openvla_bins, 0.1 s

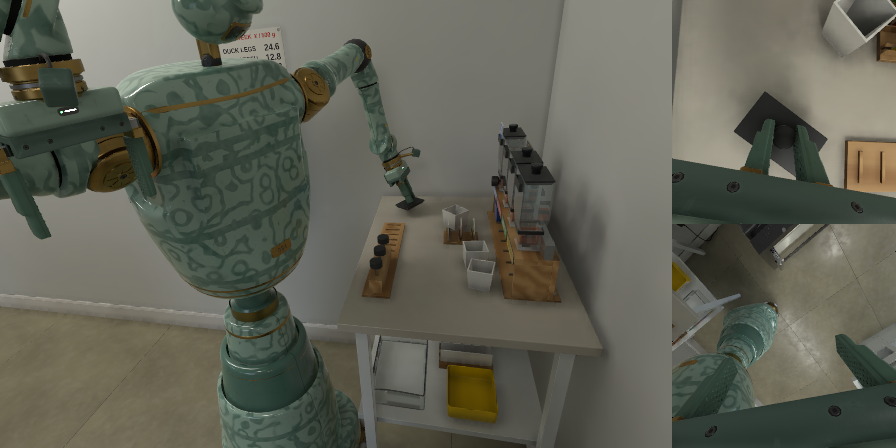R -273 -22 449, 10 89 45, -61 41 -68, 110. L 257 -92 1356, 48 85 23, -40 45 -80, 22. Base. Camera 610, -10 -89 -45

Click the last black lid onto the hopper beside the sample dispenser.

128 128 128 128 128 128 255 132 115 115 128 124 127 0 128 128 128
